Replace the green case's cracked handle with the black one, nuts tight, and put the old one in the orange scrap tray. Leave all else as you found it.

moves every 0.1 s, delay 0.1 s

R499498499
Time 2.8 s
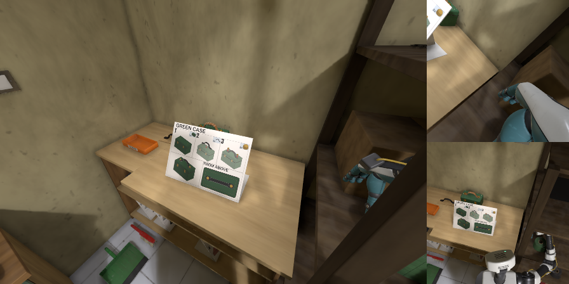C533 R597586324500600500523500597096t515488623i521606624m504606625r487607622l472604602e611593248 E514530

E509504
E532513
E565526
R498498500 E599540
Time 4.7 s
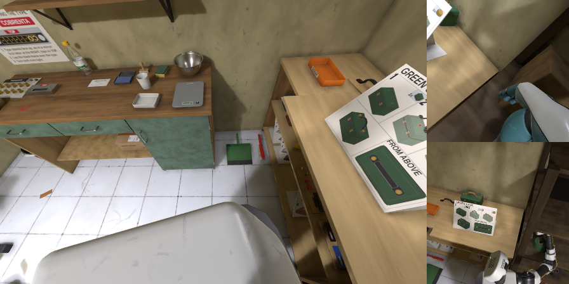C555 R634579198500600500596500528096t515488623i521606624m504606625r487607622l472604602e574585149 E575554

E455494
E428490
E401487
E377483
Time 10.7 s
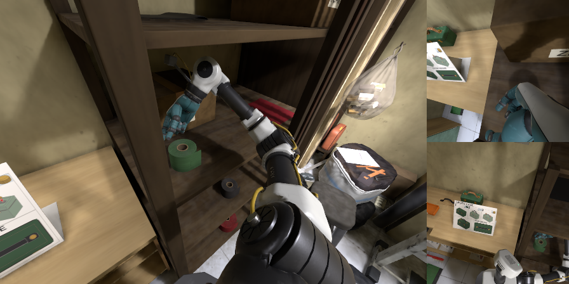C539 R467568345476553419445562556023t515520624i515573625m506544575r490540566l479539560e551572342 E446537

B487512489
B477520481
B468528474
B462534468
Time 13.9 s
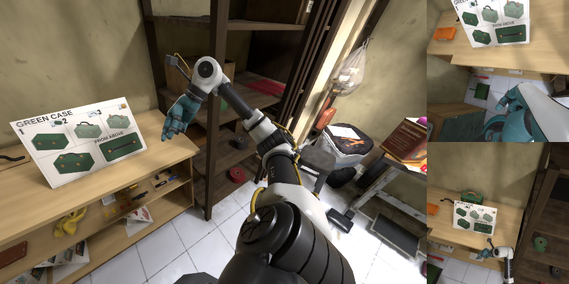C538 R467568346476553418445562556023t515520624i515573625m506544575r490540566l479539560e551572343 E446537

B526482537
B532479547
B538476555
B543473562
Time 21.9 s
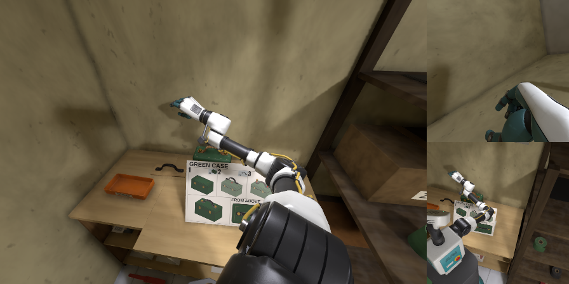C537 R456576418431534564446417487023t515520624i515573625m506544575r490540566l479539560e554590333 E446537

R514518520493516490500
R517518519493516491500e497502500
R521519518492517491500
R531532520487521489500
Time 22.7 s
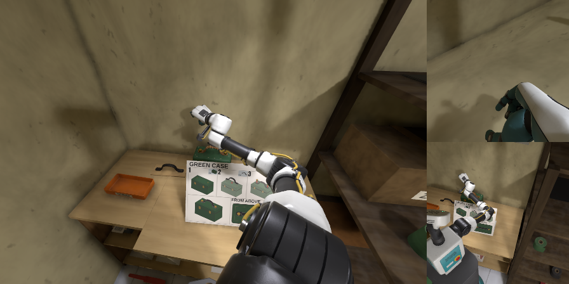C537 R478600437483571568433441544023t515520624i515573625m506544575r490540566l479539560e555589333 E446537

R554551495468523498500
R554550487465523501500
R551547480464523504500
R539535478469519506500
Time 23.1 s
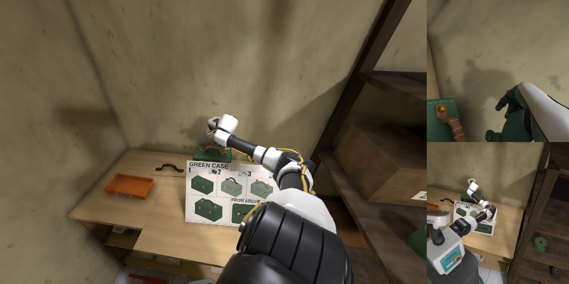C537 R500622436503594535451471582023t515520624i515573625m506544575r490540566l479539560e559583334 E446537

R527524480476515506500
R514511487486508504500
hold
hold
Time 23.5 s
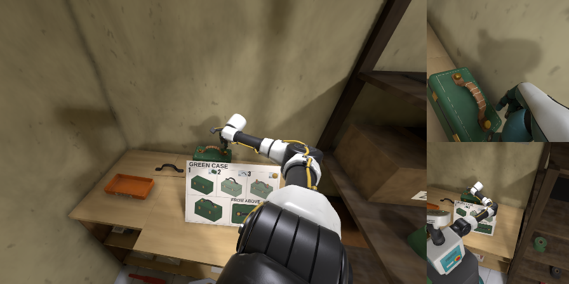C537 R512634428500600501470499596023t515520624i515573625m506544575r490540566l479539560e562576335 E446537

hold
hold
R502506502500510499500
R504513505500521499500
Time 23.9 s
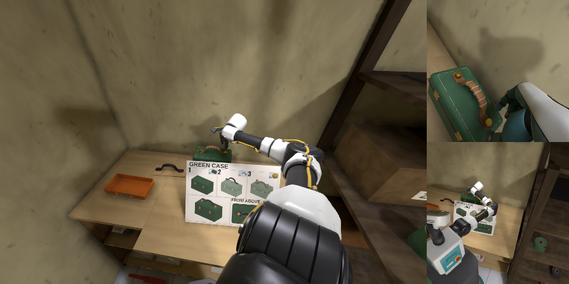C537 R512633428500600500471500596023t515520624i515573625m506544575r490540566l479539560e563576335 E446537

R503520506500527500500
R503519507501527500500
R503520506501527499500
R503518506501526499500
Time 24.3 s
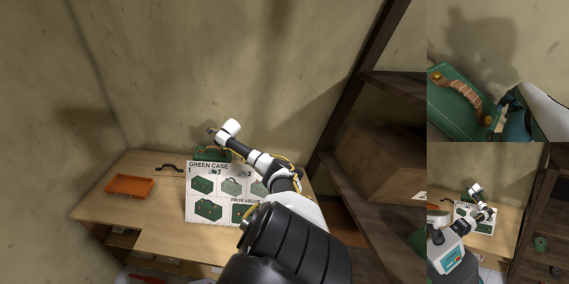C537 R514641431499600500505500600023t515520624i515573625m506544575r490540566l479539560e552591333 E446537

R501512503500517499500
R500504500500508499500
hold
hold
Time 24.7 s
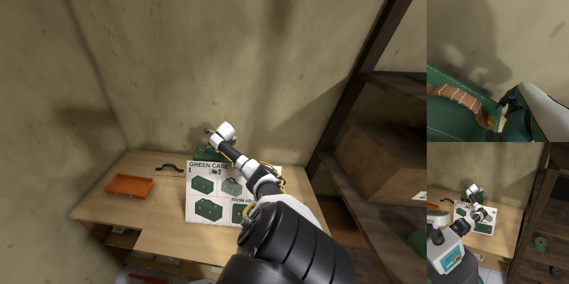C537 R515645433500600500525500597023t515520624i515573625m506544575r490540566l479539560e541598333 E446537

hold
hold
R500499499
R500501499
R500503499
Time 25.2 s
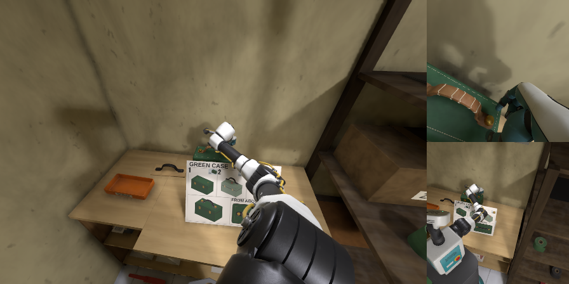C537 R515646433501600500525500597023t515520624i515573625m506544575r490540566l479539560e540599333 E446537

R500504500
R500504500
R500504500
R500504499
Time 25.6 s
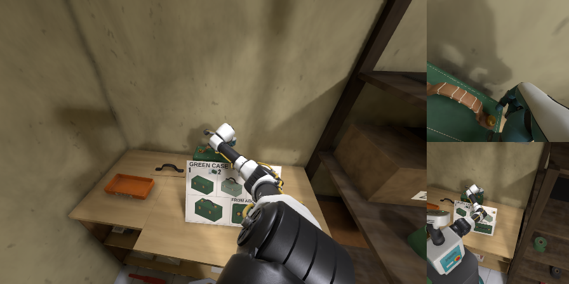C537 R515648433501600500525500597023t515520624i515573625m506544575r490540566l479539560e539599333 E446537

R500502499
R500502499
R500502499
R500502498
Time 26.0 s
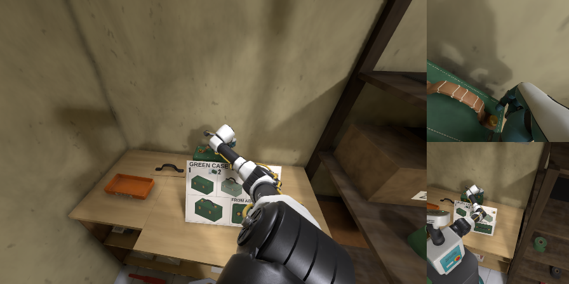C537 R515650434501600500525500597023t515520624i515573625m506544575r490540566l479539560e537600333 E446537

R500501498
R500501498
R500502498
R500502498
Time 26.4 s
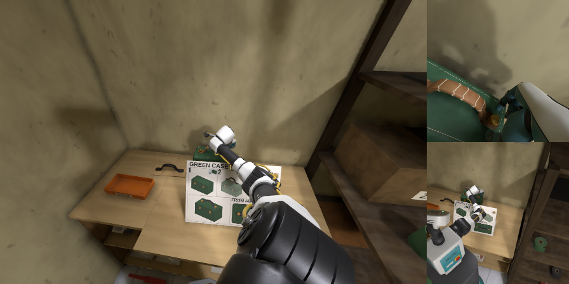C537 R515651434501600500525500597023t515520624i515573625m506544575r490540566l479539560e537600332 E446537

R500502498
R500502499
R500498498
hold
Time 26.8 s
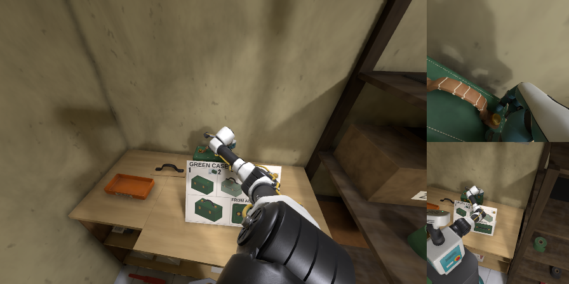C537 R515652434501600500525500597023t515520624i515573625m506544575r490540566l479539560e536601332 E446537

hold
hold
hold
hold
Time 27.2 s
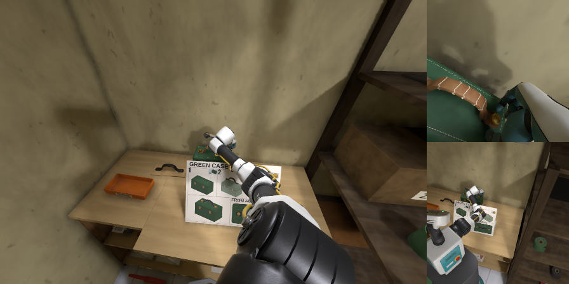C537 R515652433501600500525500597023t515520624i515573625m506544575r490540566l479539560e537601332 E446537

R498495499t500505500i500496500
R497493499t500512500i500489500
R497493499500499500500t500512500i500488500
R499496498t500511500i501488500
Rt500504499i500496499m500500499
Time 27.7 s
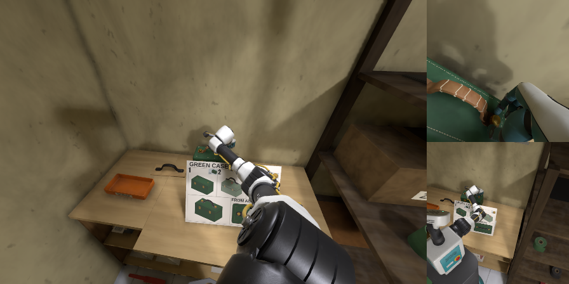C537 R515651434501600500524500597008t515531625i515563626m506544575r490540566l479539560e536600332 E446537

Rt501507497i502491497m500500497r500500498l500500498
R500498498500499500500t501510496i502489495r500500497l500500497
Rm500500497l501500497
Rt500511497i501488496m500500497r500500497l501500497
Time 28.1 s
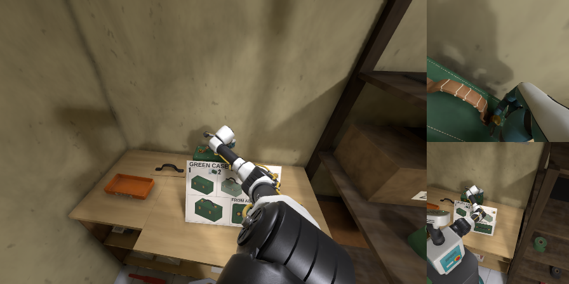C537 R515651433501600500523500597004t516533623i516561625m506544572r490540564l479539558e537600332 E446537

R500497498501497500500m500500497r500500497
R500497498501483500500t500511497m500500497l500500497
R501497498500468500500i502487496m500500497r500500497
R501497498500460500500t501512496i502487496m500500497l500500498
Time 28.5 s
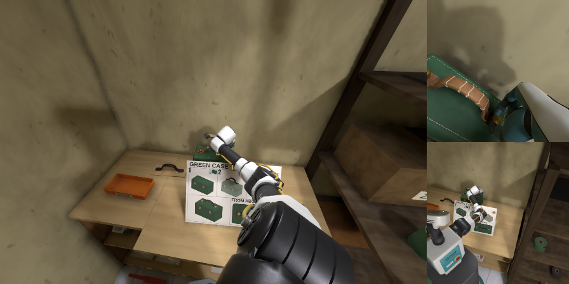C537 R515651433501600500510500600003t516534624i516560625m506544569r490540561l479539555e539600332 E446537

R501497498500459501500t500515495i502485495m500500497r500501497l500501498
R501496498500462501500m500500497
R501496499500464500500m500500497
R501497499500468500500r500501499l500501499
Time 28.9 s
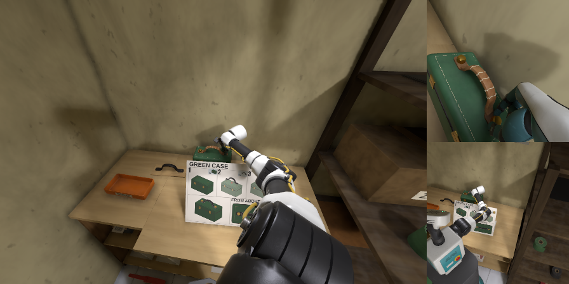C537 R514651433501600500459500591003t517534624i516559625m507544565r490540558l479540552e547594334 E446537

R501496499500478500500
Rm500501499l500501499
Rr499501499l500501499
R500497499501499500500
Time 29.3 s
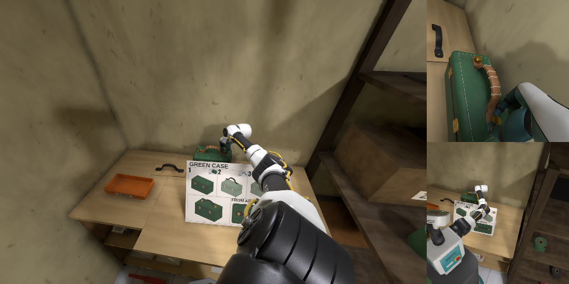C537 R515651433501600500438501578004t518533624i516559625m507545563r490541557l478541551e545590337 E446537

hold
Rt497516494r500502499
hold
Rt498509498i501493498r500501500
R500496499500501500500t500501500i500499500r500499500
R500497499500506500500t500498500i500502500
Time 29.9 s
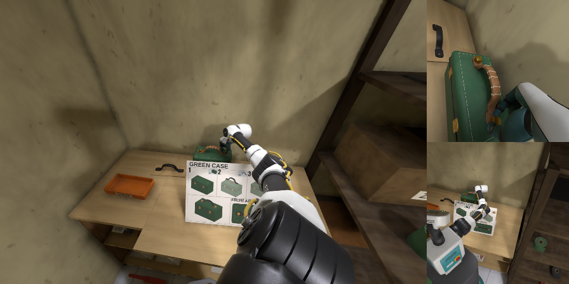C537 R514651433501600500437500578004t518533624i516559625m507545563r490543556l478542551e545590337 E446537

R500497499500517500500t500497500i500504500r500499500
R500497498500527500500t500497500i500504500
R500497497501532500500
R499498497501536500500t500498500i500502500m500500501r500499501l500500501
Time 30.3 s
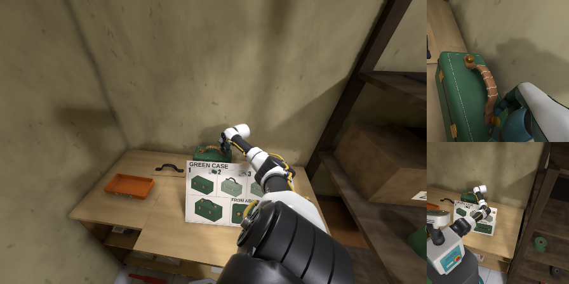C537 R515651434501600500454501589010t518529624i516562625m507545563r490542556l478542551e547592335 E446537

R499498498500541500500t498498500i499502500m500498504r500500504l501498503
R499498499500545500500i499502500r500499503l501498505
R499498499500551500500m500498504
R499499498500555500500i500501500m500498504r500500502l500499503
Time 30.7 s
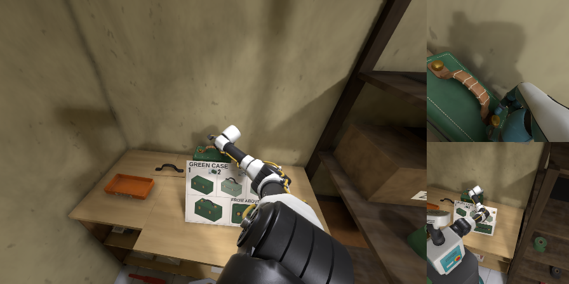C537 R515650434500600500504500600012t517527624i515565625m507543566r490541559l479540554e542598333 E446537

R498498498501547500500t499499500i500501500m500501506r500500502l500500504
R498498498500535499500
R500498498500528499500m500501504r500500502l500500502
R500498497500526500500r500500502l501500501
